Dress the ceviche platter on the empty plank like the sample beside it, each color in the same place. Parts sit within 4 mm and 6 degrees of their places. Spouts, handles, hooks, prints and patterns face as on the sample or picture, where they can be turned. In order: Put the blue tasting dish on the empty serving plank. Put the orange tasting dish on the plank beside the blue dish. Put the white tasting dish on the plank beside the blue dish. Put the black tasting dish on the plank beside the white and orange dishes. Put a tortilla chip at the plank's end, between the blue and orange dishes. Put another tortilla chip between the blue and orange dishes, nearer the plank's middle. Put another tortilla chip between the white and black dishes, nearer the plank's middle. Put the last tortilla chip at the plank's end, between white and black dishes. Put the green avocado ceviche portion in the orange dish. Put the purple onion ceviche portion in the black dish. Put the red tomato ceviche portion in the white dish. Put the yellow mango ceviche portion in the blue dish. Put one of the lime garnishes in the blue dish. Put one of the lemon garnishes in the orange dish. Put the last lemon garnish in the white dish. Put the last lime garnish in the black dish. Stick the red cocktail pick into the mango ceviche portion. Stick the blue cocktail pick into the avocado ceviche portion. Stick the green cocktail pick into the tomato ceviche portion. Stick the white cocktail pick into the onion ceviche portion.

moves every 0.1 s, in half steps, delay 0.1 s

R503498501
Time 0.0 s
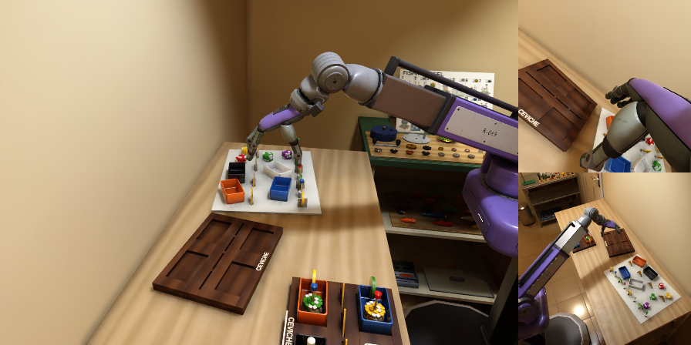C527 R508591447500600500403500523093t515490622i521603619m504605623r487605619l472601598e559549450

hold
Re499500498
R501500502
Re500498500
Re500498500
Re503494501
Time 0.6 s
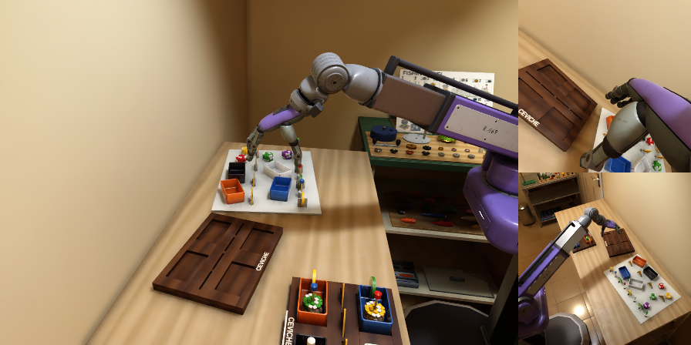C527 R508591447500600500403500523093t515490622i521603619m504605623r487605619l472601598e559549450

Re502496499
Re503494501
Re502494499
Re503494501
Re502494499
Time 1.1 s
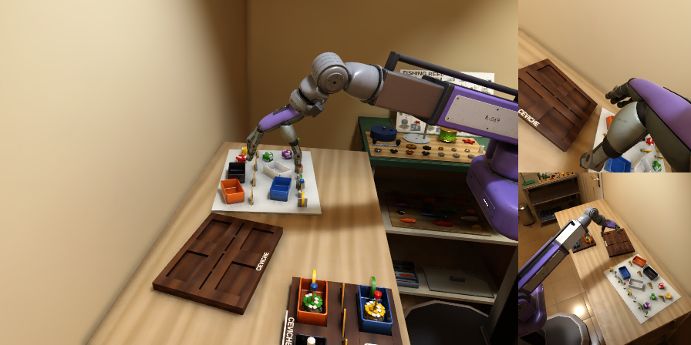C527 R508591447500600500403500523093t515490622i521603619m504605623r487605619l472601598e559548450

Re502494499
Re504492498
R503498503e503494501
Re503494501
Re501496502
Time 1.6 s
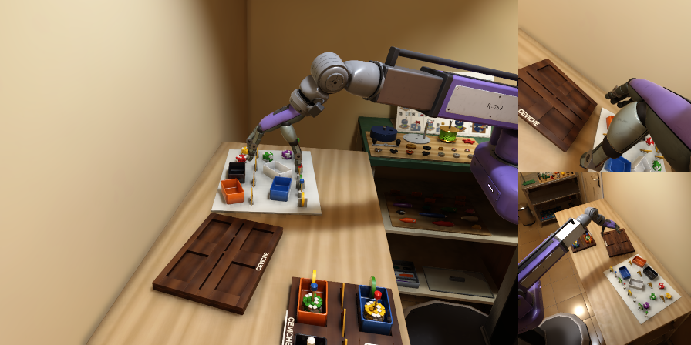C527 R508591447500600500403500523093t515490622i521603619m504605623r487605619l472601598e560546450

R501496502e500494500
hold
R503496501
hold
hold
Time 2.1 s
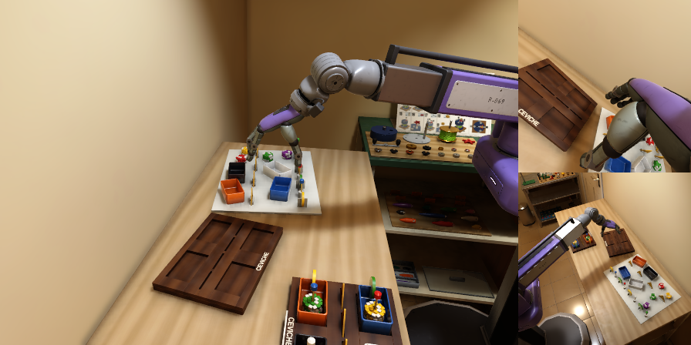C527 R508591447500600500403500523093t515490622i521603619m504605623r487605619l472601598e560545451

hold
hold
B502507500
B505521500
B508536499
B510545499
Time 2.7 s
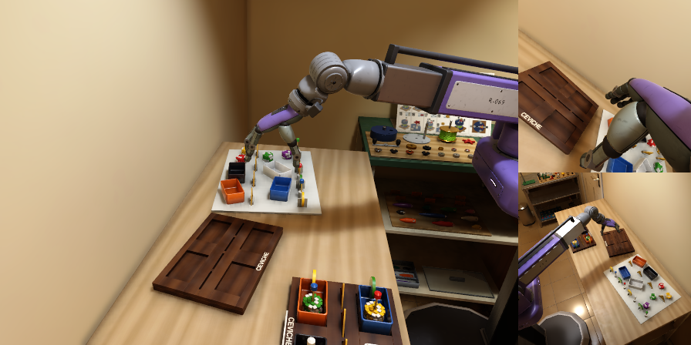C527 R504591441500600500403500523093t515490622i521603619m504605623r487605619l472601598e556545443

B511545499
B509537500
B506523500
hold
hold
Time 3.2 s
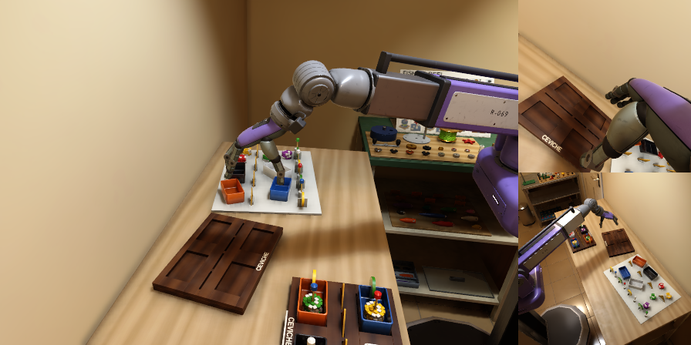C527 R496591425500600500403500523093t515490622i521603619m504605623r487605619l472601598e549545429

hold
hold
hold
hold
hold
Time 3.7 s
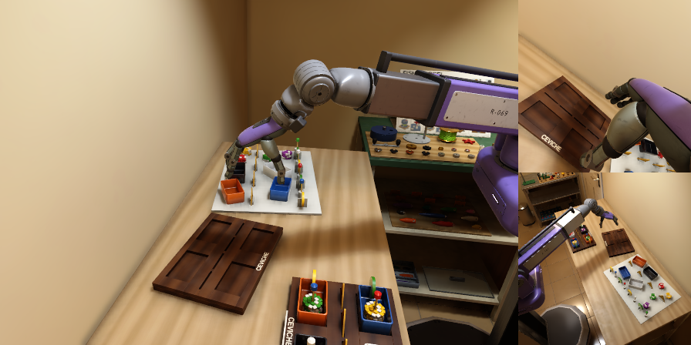C527 R497591426500600500403500523093t515490622i521603619m504605623r487605619l472601598e549545429

hold
Rr500499500
Ri501500500m501500500r500485503l500495503
Ri502500500r500456498l502473507
Ri502500500m502500500r503435474l506447497
Rr504444459l509441476
Rr503471466l507460470
Rr502491479l504483476
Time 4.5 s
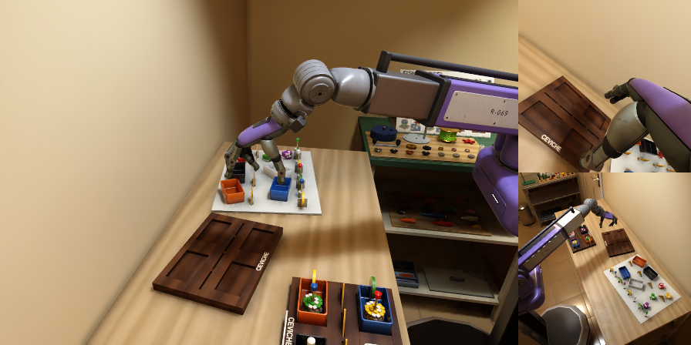C527 R497591426500600500403500523093t515490622i523603619m506605623r490540600l477551598e549545429

Rr500498493l502496491
Rt500502500i500499500m500499500r500499495l502498493
R505500511t500505500i500496501m500495500
R508504525t500508500i500493502m500492500
R514508548t500510500i500491503m500490500
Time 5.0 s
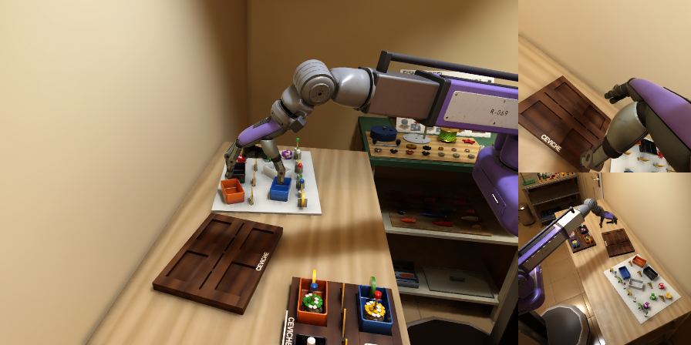C527 R497591427500600500403500523093t515493622i523601620m506602623r491532579l481533571e550545431

R522512571t500511500i500492503m500489500
R528518590t500505500i500491502m500495500l501500500
R530522607t500504500i500497501m500495500
R533524612t500503500i500496501m500496500
R532526612
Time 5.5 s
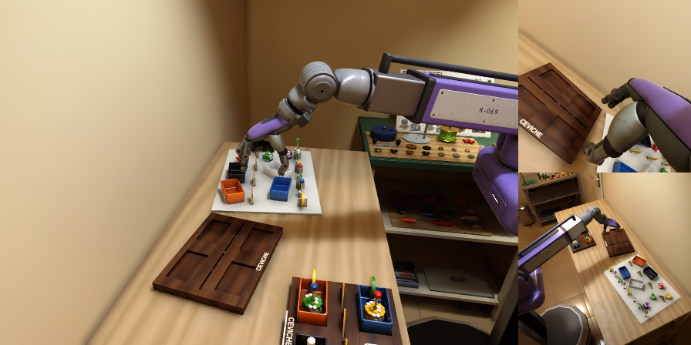C527 R502595445500600500403500523072t515504622i523590623m506592623r491532579l481533571e555549445

R532528610m500499500r500499499
R532530612t500513499i500492500m500493499r501499496l501499498
R531534609t499500500i501500500m501500500r500500499l501500500
R531540609t500507500i500499500m500496500r500500499l501500500
R529546605500498500500t500494500i500504499m500503500r500500501l500501501
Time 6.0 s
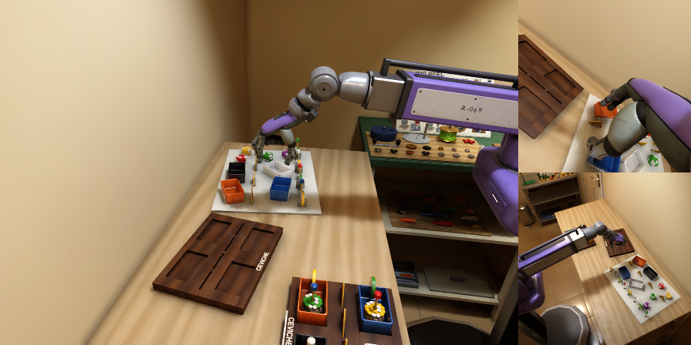C527 R510603474500600500403500523056t515513622i523584623m506585623r491531577l482532569e563556469

R530552600i500502500
R526564591m500503500
R523576579l501500501
R518582558
R514578538
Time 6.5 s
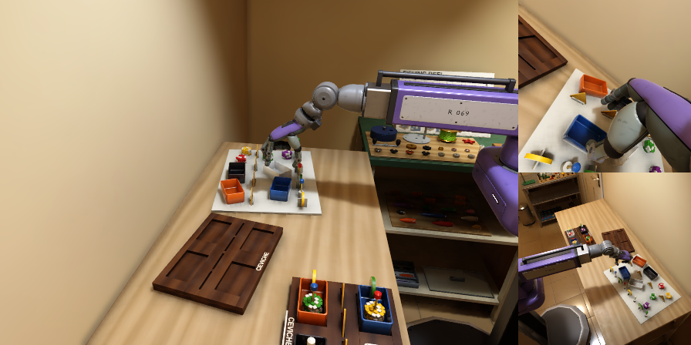C527 R516619498500600499402500522066t515507622i524588623m506588623r491531578l481533570e568569489

R508560518
R503538507
R501518502
hold
hold
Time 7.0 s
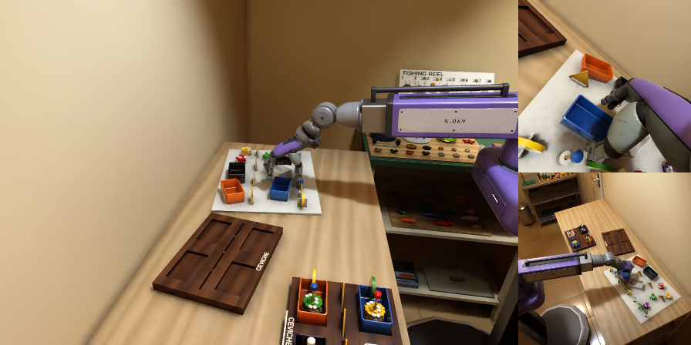C527 R518633504500600499402500522066t515507622i524588623m506588623r492531578l482532571e569580493

hold
hold
hold
R503498501
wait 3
R499506503
R497514503
R499520503
R501522502503500501500t500501500i500501500m500498500
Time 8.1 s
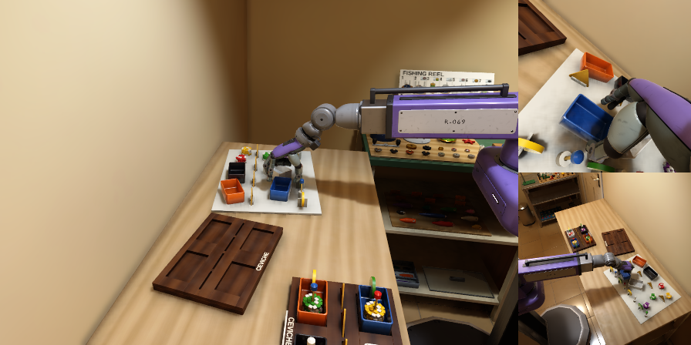C527 R518634504500600500402500522066t515507622i524588623m506588623r492531578l482532571e569581493

R501520502t500504500i500498500m500495500
R503514501500500500500t500504500
R503508501t500504500i500497500m500495500
Rt500503500i500496500m500495500
Ri500496500m500495500
